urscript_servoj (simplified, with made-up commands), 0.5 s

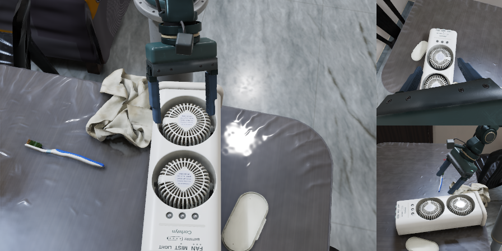R joints 28 9 145 0 -11 166, 336 -178 223, 53 -28 -80, -28 -95 14, 87. Camera 702 -412 853, -45 30 -84, 54 84 1
servoj([0.4872, 0.1604, 2.5283, -0.0021, -0.1835, 2.8977])
rq_move(54)

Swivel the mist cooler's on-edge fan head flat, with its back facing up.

servoj([0.4865, 0.1528, 2.5266, -0.0018, -0.1732, 2.8982])
rq_move(0)
